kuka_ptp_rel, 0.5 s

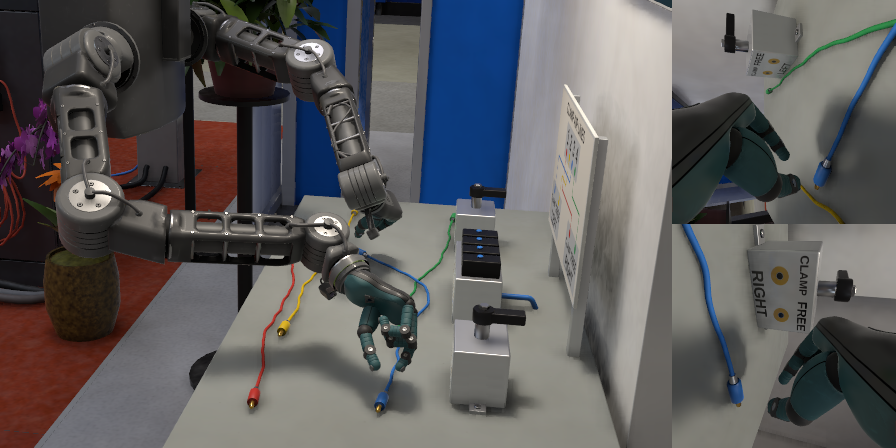R joints 30 51 -41 88 -7 -62 15, 635 -512 914, 15 -81 -56, 99 15 4, 10, tips 15 29 124, 15 64 126, 6 44 75, -10 40 65. L joints 84 -15 -122 50 81 -115 96, 492 34 910, -50 50 -71, -68 -74 -4, 10, tips 15 -29 125, 15 -64 125, 6 -44 74, -10 -40 66. Torso joints 380. Base. Camera 816 -1644 1518, -21 92 -33, 97 24 3

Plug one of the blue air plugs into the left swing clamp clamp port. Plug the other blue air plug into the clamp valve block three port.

R: PTP_REL {A1 -0.58, A2 -0.60, A3 -0.22, A4 -1.09, A5 -1.10, A6 0.88, A7 0.92}
R: GRIP(9.4)
L: PTP_REL {A1 -0.86, A2 0.34, A3 -0.22, A4 0.56, A5 -0.52, A6 0.51, A7 0.66}
L: GRIP(10.0)
